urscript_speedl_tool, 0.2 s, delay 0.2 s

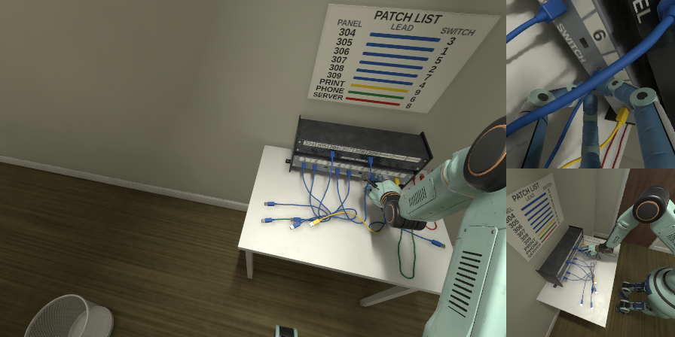R 455 677 463, 20 57 80, 91 -41 6, 8, tips 0 -11 147, 13 8 146, -9 5 147. Base. Camera 758, 0 78 62, 100 0 0

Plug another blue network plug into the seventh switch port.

speedl(in_tool([0.007, 0.005, 0.014, 0.00, 0.00, 0.00]), a=5)
rq_move(255)
set_thumb([0.000, 0.008, -0.001])
set_index([0.000, 0.000, 0.000])
set_middle([0.003, 0.003, -0.005])
set_base([0.000, 0.000, 0.00])
